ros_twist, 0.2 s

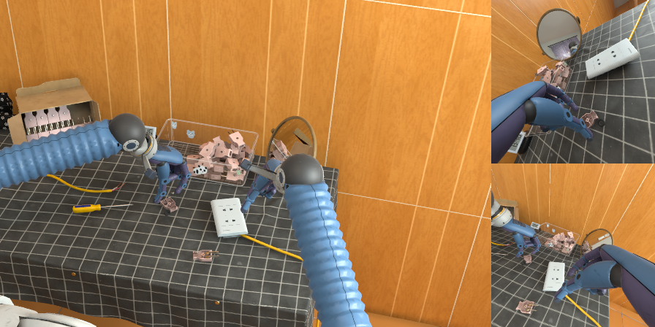R 739 -370 776, 0 50 -87, 100 0 0, 22, tips 16 14 144, 15 67 142, 6 36 80, -9 31 70. L 846 -145 650, -4 3 -100, -76 64 4, 28, tips 16 -10 144, 15 -71 142, 6 -35 80, -9 -31 71. Camera -521 -616 1936, 76 15 -64, 22 -97 3

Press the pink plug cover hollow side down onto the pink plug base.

right_twist: {linear: {x: 0.000, y: 0.000, z: 0.000}, angular: {x: 0.00, y: 0.00, z: 0.00}}
right_gripper: {position: 0.020}
right_thumb: {thumb_x: 0.000, thumb_y: 0.000, thumb_z: 0.000}
right_index: {index_x: 0.000, index_y: 0.000, index_z: 0.000}
right_middle: {middle_x: 0.000, middle_y: 0.000, middle_z: 0.000}
right_ring: {ring_x: 0.000, ring_y: 0.000, ring_z: 0.000}
left_twist: {linear: {x: 0.002, y: 0.002, z: -0.067}, angular: {x: 0.00, y: 0.01, z: -0.04}}
left_gripper: {position: 0.026}
left_thumb: {thumb_x: 0.000, thumb_y: 0.000, thumb_z: 0.000}
left_index: {index_x: 0.000, index_y: 0.000, index_z: 0.000}
left_middle: {middle_x: 0.000, middle_y: 0.000, middle_z: 0.000}
left_ring: {ring_x: 0.000, ring_y: 0.000, ring_z: 0.000}
